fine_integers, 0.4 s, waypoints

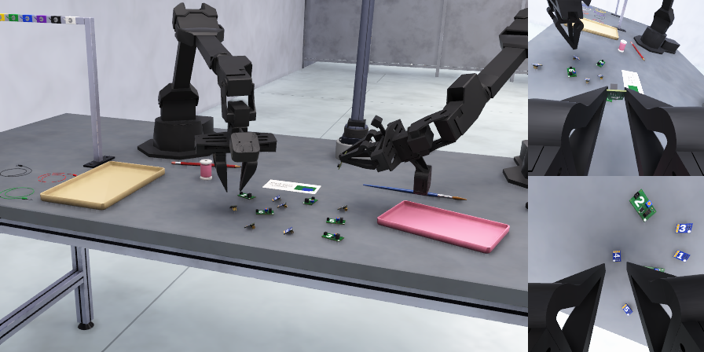R 468 -197 53, -13 -6 -99, -44 90 0, 25. L 389 12 109, -25 -87 -43, -96 17 22, 19. Camera 1492 97 413, -93 -21 -30, -23 97 2
46820,-19657,5262,6702,-29232,487,2489,38862,1250,10862,14396,-14925,6536,1894

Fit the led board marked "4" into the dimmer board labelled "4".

46536,-19619,1849,6802,-29107,416,2489,38871,1249,10856,14395,-14920,6528,894
